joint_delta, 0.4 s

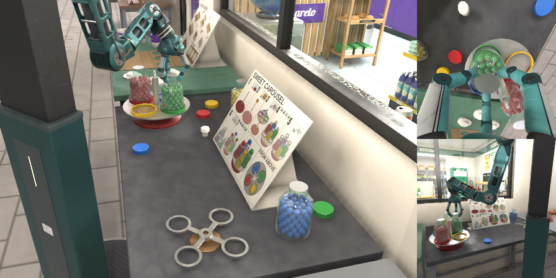R joints -8 8 107 -38 -98 -121, 444 -15 196, 0 0 -100, -46 89 0, 44, tips 0 -29 152, 28 16 151, -26 15 151. Torso joints 824. Base. Camera -659 -889 706, 74 47 -49, 54 -84 1

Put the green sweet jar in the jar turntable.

R520520565497443432516t500487500i509506501m490505501 B500500500
